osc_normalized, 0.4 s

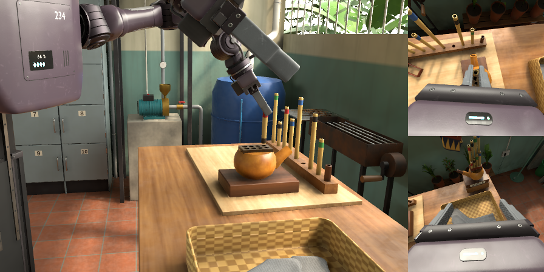R 670 -244 401, 74 20 -65, 26 -96 1, 110. L 555 347 233, 54 16 -82, 28 -96 0, 13. Base. Camera 740 -691 431, -32 91 -26, 94 34 1

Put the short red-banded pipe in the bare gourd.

[0.000, 0.000, 0.000, 0.000, 0.000, 0.000, -1.00, 0.001, 0.001, -0.124, 0.000, 0.000, 0.000, 1.00, 0.000, 0.000, 0.000]
